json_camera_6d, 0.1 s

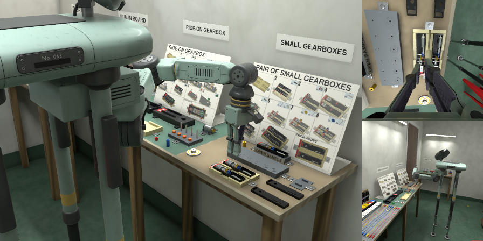R 178 92 1232, -5 94 33, -75 18 -64, 10. Base. Camera 628, -1 -93 -37
{"arm": {"position": [0.178, 0.092, 1.232], "rotation": [0.661, 0.279, -0.697, -0.749, 0.182, -0.637], "gripper": 0.010}, "base": [0.000, 0.000, 0.000]}

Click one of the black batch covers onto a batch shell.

{"arm": {"position": [0.199, 0.099, 1.214], "rotation": [0.661, 0.280, -0.696, -0.749, 0.194, -0.633], "gripper": 0.036}, "base": [0.000, 0.000, 0.000]}
